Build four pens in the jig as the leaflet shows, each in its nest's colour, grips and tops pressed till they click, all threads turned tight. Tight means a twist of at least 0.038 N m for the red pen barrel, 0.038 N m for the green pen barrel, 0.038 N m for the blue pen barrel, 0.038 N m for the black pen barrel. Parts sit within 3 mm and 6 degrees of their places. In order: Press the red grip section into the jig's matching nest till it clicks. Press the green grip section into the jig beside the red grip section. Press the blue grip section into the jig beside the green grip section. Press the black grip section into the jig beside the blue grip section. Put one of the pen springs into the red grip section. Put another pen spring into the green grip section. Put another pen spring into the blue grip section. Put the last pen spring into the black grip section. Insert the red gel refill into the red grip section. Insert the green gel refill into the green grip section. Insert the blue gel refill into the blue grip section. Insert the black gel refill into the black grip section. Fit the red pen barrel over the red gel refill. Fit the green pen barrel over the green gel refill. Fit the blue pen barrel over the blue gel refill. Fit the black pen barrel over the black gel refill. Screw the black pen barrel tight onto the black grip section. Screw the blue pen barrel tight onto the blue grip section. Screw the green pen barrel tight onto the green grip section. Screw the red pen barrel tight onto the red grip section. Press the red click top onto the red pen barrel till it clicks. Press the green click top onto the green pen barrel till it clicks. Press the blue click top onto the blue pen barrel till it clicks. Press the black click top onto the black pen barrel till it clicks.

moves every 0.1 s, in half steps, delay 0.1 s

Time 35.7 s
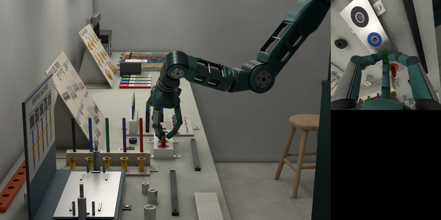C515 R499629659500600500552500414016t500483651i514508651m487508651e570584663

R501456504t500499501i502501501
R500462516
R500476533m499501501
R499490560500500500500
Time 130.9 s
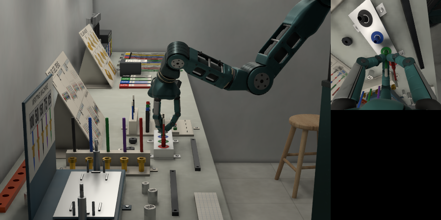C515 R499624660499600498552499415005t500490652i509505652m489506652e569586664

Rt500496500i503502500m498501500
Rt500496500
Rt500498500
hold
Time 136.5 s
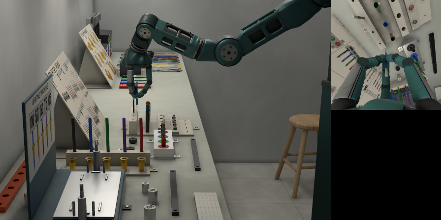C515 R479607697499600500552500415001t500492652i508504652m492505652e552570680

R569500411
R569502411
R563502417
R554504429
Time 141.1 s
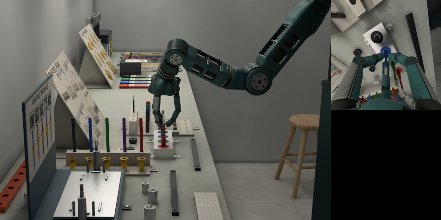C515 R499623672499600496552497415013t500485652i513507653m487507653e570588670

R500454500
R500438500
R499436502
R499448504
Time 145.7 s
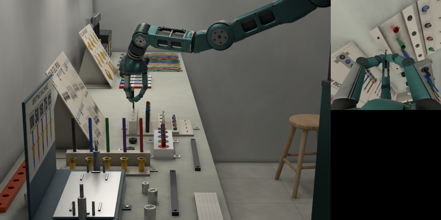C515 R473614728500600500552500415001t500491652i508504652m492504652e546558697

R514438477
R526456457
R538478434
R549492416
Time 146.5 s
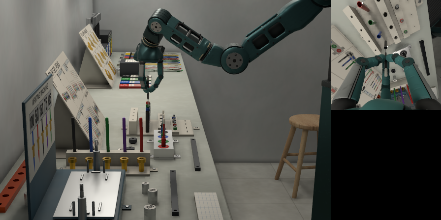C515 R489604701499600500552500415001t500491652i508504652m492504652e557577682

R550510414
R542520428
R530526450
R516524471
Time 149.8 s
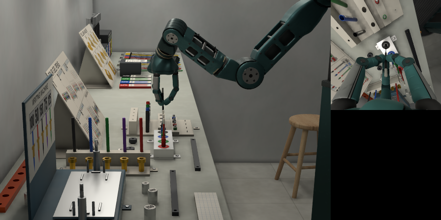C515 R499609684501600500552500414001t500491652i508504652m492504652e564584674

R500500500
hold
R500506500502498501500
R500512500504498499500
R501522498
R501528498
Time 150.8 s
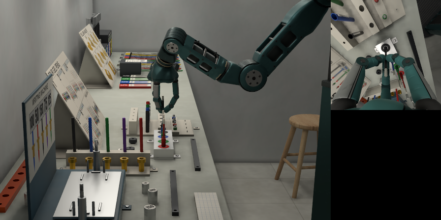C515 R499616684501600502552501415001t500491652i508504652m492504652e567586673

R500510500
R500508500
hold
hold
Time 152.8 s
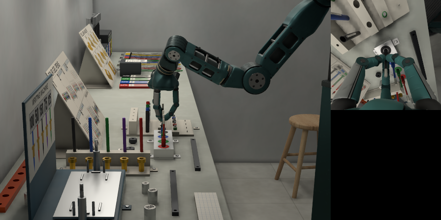C515 R499622684499600498552499415001t500491651i508504652m492504652e570588675

R500504500i492494495m508494495
R500510500i492494495m508494495
R500514500i492494495m508494495
R499512502i492494495m508494495
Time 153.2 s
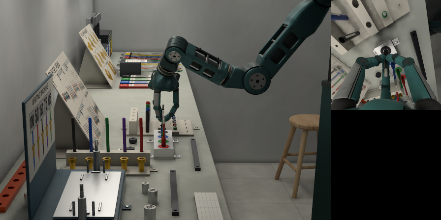C515 R499624684499600498552499415001t500491651i508504652m492504652e570589675

Ri492494495m508494495
Ri492494495m508494495
Ri492494495m508494495
R500500500i492494495m508494495
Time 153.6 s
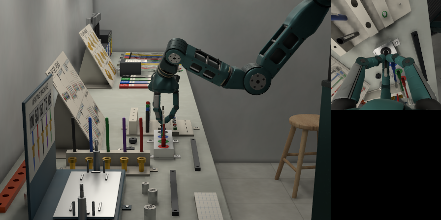C515 R499625684499600498552499415001t500491651i508504652m492504652e570589675

Rt500505498i494495497m506496497
Rt500502499i498498499m502499499
Rt500499500i501500500m499500500
Rt500499500m499501500
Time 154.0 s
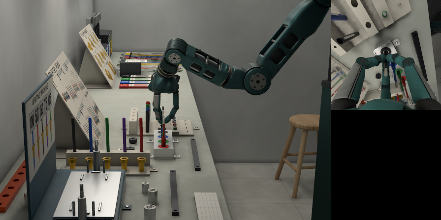C515 R499625684499600498552499415003t500491652i508505653m492505652e570589675

Rt500498500i501501500m499501500
Rt500498500i502501500m498501500
Rt500497499i503502499m497501499
Rt500498500m497502500
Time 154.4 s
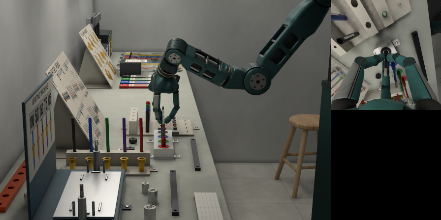C515 R499625684499600498552499415008t500488652i511506652m490506652e570589675

Rt500498500i502501500
Ri502501501
R500498500t500496501i503502501m497502501
R500488500t500494500i505503500m495503500
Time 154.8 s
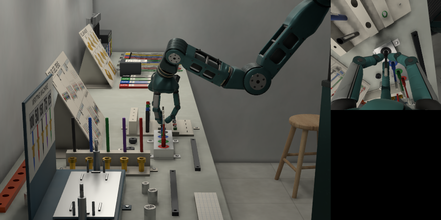C515 R499625684499600498552499415012t500486652i513507652m487507652e570589675

R500476500t500495500
R500454500
R500436500
R498434506
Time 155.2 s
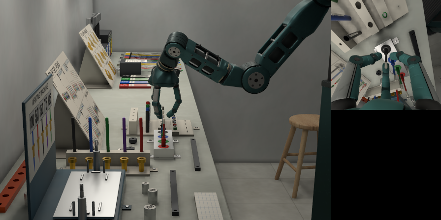C515 R499616684499600498552499415023t500480652i517510652m483510652e568587675

R496446515
R491466541
R485484566502500499500
R478496589
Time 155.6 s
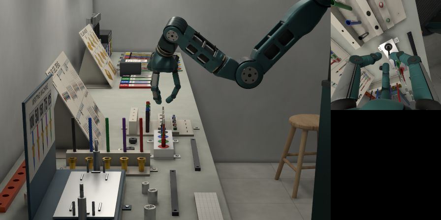C515 R497608692499600499552499415023t500480652i517510652m483510652e564583678

R474500605
R472500613
R472500615
R472506613
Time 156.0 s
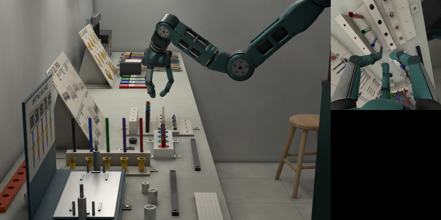C515 R491608715500600499552499415023t500480652i517510652m483510652e559578690

R473516609502500501500
R476534599
R479548588
R485546558
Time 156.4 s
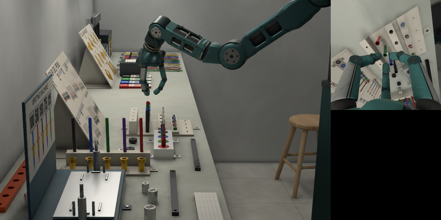C515 R486614736501600499552499415023t500480652i517510652m483510652e556572700

R491534533
R496520514
R499508504
hold
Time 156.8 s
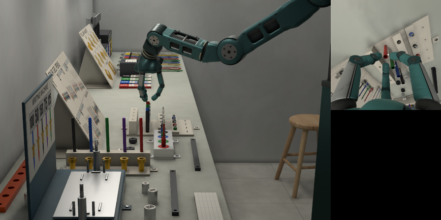C515 R485619740500600499552499415023t500480652i517510652m483510652e556570703

hold
R500508500
R500518500
R501536498
R501550498
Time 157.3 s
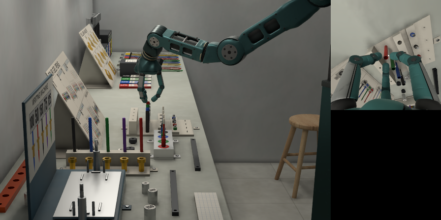C515 R485622740500600500552500415023t500480652i517510652m483510652e556571702

R500556500
R500554500
R500542500
R500526500t500502500i498499500m502499500
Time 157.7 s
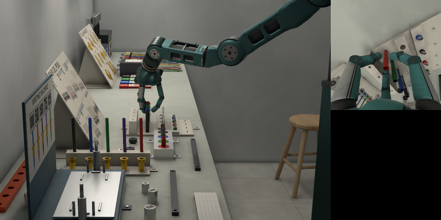C515 R485633740500600500552500415023t500480652i517510652m483510652e556571702

R500512500t500504500i496498500m504498500
R500506500
R500504500t500504500i496498500m504498500
Rt500504500i496498500m504498500
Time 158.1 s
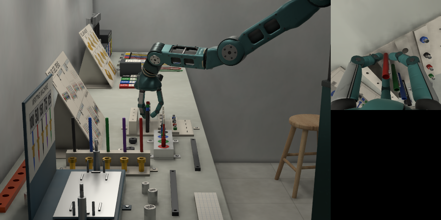C515 R485636740500600500552500415016t500484652i514508652m486508652e556570702

Rt500504500i496498500m504498500
R500502500t500504500i496498500m504498500
Rt500501500i498499499m502499499
Rt500503498i494497496m506497496
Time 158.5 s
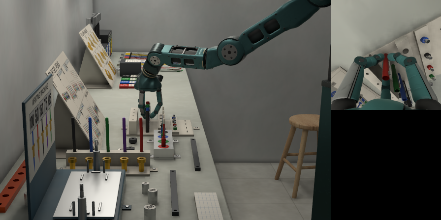C515 R485636740500600500552500415010t500487653i512507653m489507653e556570702

hold
Ri495497497m505497497
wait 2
R500490500
R500476500
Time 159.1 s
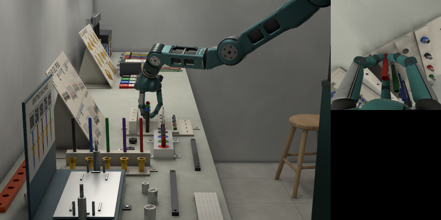C515 R485636740500600500552500415009t500487652i511506652m489506652e556570702

R500450500
R501430498
R502414492
R503408480
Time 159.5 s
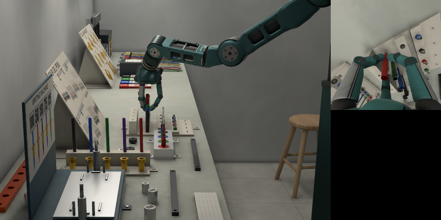C515 R485625740499600500552500415009t500487652i511506652m489506652e556571702

R505410456
R510420430
R514440408
R515458394
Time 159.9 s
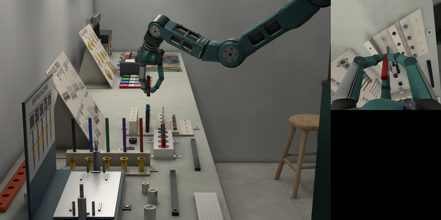C515 R486609732499600500552500415009t500487652i511506652m489506652e556572698

R518478387
R518494385
R518500385
R518500385t500504498i496497498m504497498
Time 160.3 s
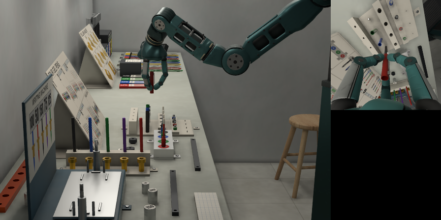C515 R490603706499600500552501415009t500487652i511506652m489506652e558577683

R518500385
R516502384
R516500384
R518500385
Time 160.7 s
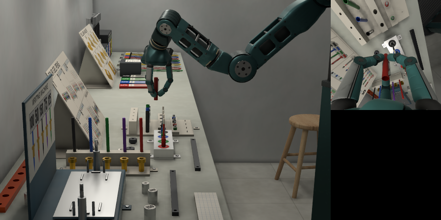C515 R493603685499600500552501415009t500487652i511506652m489506652e559579674

R518500385
R518502387
R515500394
R513500410
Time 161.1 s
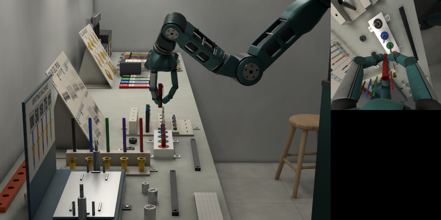C515 R497603661499600500552500415009t500487652i511506652m489506652e561579662

R508506438
R505514464
R504512486
R501508496
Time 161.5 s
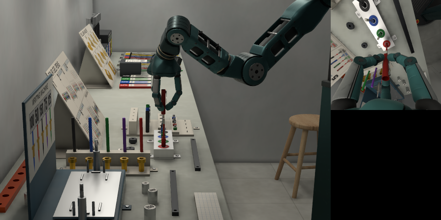C515 R499605647500600500552500415009t500487652i511506652m489506652e562577654

hold
hold
hold
R501502502
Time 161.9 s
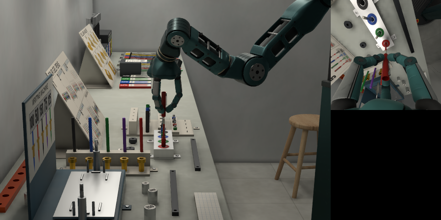C515 R499605646500600500552500415009t500487652i511506652m489506652e562577654

R503506505i496496498m504497498
R503514503i496496498m504497498
R501520502i496496498m504497498
R500532500i496496498m504496498
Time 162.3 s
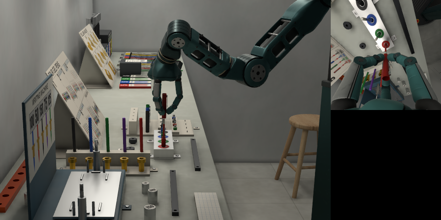C515 R499608647500600500552500415009t500487652i511506652m489506652e563579655

R500542500i496496498m504496498
R500548500i496496498m504496498
R500546500i496496498m504496498
R500536500i496496498m504496498
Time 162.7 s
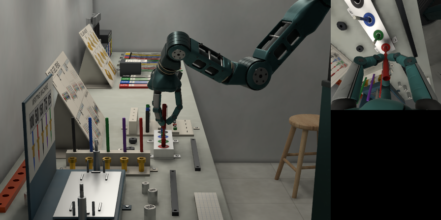C515 R499616647500600500552500415009t500487652i511506652m489506652e565581656

R502526501i496496498m504496498
R500516500i496496497m504496497
R500512500i496496497m504496497
R500508500i496496497m504496497
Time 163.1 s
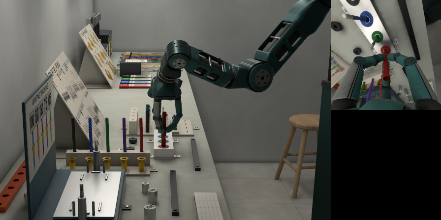C515 R499621647500600500552500415009t500487652i511506652m489506652e567582656

Ri497496498m504496498
R500502500i497496498m504496498
Ri497497498m504496498
Ri497497498m504496498
Ri497496498m504496498
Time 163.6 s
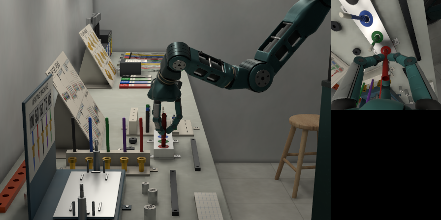C515 R499622647500600500552500415011t500486652i512507652m488507653e567583656

Rt500503499i497497499m503497498
Rt500501500i499499500m501499500
Rt500499500i501500500m499500500
Rt500499500m499501500
Rt500498500i502501500m498501500
Rt500497500i502501500m498501500
Rt500496500i504502500m497502500
Ri504502500m496502500
Rt500498500
Rt500498500
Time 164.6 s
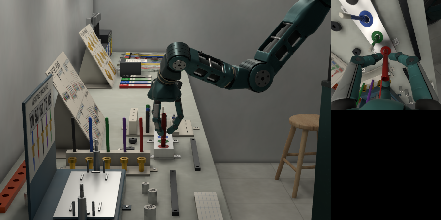C515 R499622647500600500552500415020t500482652i516509652m484509653e567583656

R500498500
R500488500
R500474500
R500452500
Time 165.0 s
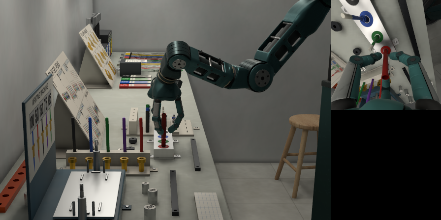C515 R499620647500600500552500415022t500480652i517510652m483510653e567582656

R500434500
R500428500
R499436502
R497456512
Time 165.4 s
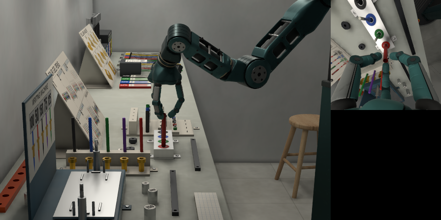C515 R499608647499600500552500415023t500480652i517510652m483510653e564579655

R495478528
R491492558
R486498583
R483500603
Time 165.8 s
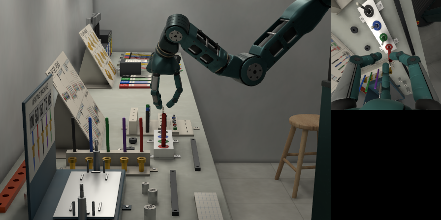C515 R497603657500600500552500415023t500480652i517510652m483510653e561578660

R482500609
R481500613
R480500615
R480500615
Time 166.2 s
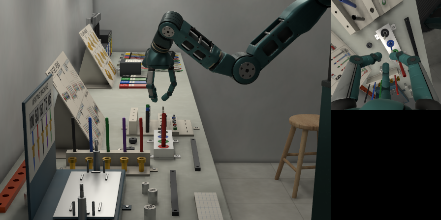C515 R493603681500600499552500415023t500480652i517510652m483510653e559579672

R481500613
R481502613
R481506613
R481522611
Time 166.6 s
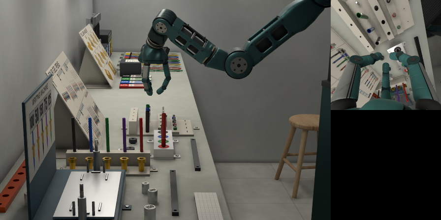C515 R489604704500600499552499415023t500480652i517510652m483510653e557576684

R483538605
R484554593502502501500
R485562579
R490554555
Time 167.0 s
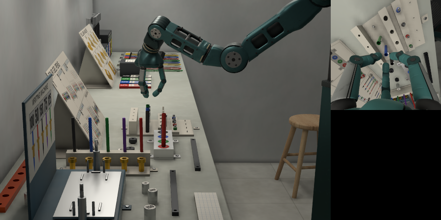C515 R486612722501600500552499414023t500480652i517510652m483510653e556575692

R493536533
R496518514
R499508504
hold
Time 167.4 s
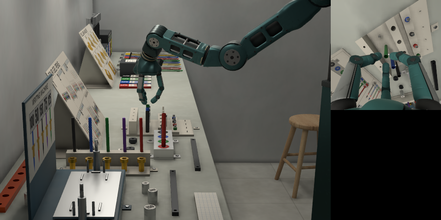C515 R485619729500600500552500414023t500480652i517510652m483510653e556573696

hold
hold
R501508498
R502518499
R502534501
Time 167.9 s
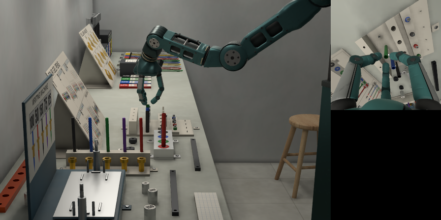C515 R485620728500600500552500414023t500480652i517510652m483510653e557574696

R500548500
R500556500
R500554500
R500540500
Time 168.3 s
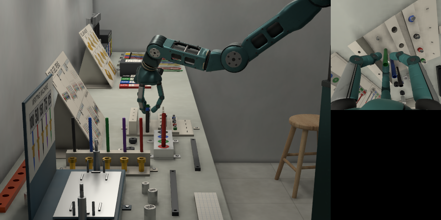C515 R485630728500600500552500414023t500480652i517510652m483510653e558575696

R500528500t500502500i498499500m503498500
R500514500t500504500i496498500m505497500
R500508500
R500502500t500504501i496498500m505497500
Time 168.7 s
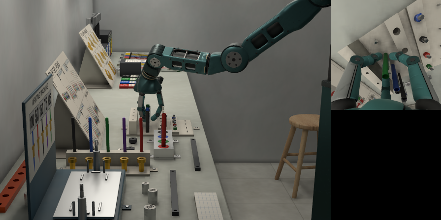C515 R485635728500600500552500414019t500482652i515509652m485509653e558575696

Rt500504501i496497500m505497500
R500500500t500505500i496497500m505497500
R500502500t500501499i499499499m502499499
Rt500504497i495497497m506497496
